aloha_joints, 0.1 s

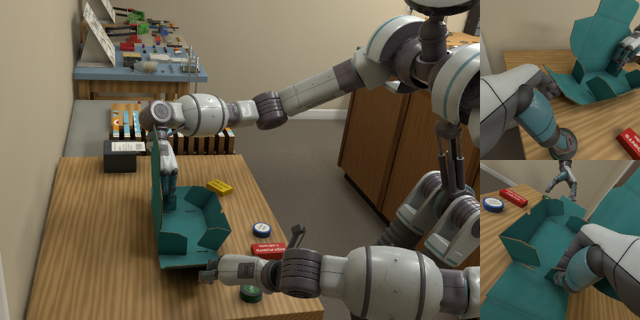R joints 70 27 -41 69 86 -83 -65, 782 -122 855, -7 9 -99, 2 100 9, 0, tips 21 49 152, 25 65 155, 9 56 78. L joints 43 59 -34 98 98 -42 6, 669 275 862, -14 -65 -74, -97 23 -2, 96, tips 21 0 153, 29 -116 155, 6 -117 154. Torso joints 491. Base. Camera 949 1170 1610, -25 -87 -43, -97 24 9
[0.744, 1.025, -0.586, 1.706, 1.714, -0.742, 0.103, 0.81, 0.021, 0.000, 0.153, 0.029, -0.116, 0.155, 0.006, -0.117, 0.154, 1.223, 0.463, -0.711, 1.201, 1.505, -1.457, -1.126, 0.00, 0.021, 0.049, 0.152, 0.025, 0.065, 0.155, 0.009, 0.056, 0.078, 0.491, 0.000, 0.000, 0.000]

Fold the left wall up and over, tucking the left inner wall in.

[0.695, 1.048, -0.571, 1.783, 1.673, -0.597, 0.122, 0.81, 0.021, 0.000, 0.153, 0.030, -0.116, 0.155, 0.006, -0.117, 0.154, 1.240, 0.447, -0.747, 1.183, 1.468, -1.471, -1.118, 0.00, 0.025, 0.075, 0.141, 0.031, 0.036, 0.141, 0.009, 0.056, 0.078, 0.490, 0.000, 0.000, 0.000]
